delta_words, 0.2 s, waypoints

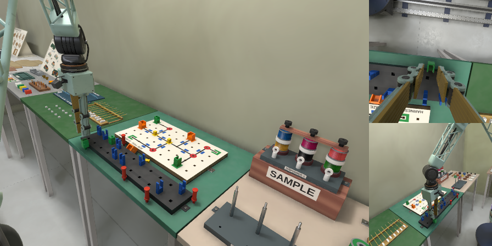R -382 451 831, 0 100 1, -72 0 69, 32. Base. Camera 530, 3 43 90, 100 -7 0

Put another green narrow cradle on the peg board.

R down 7 away 1 ccw 1 B500500500
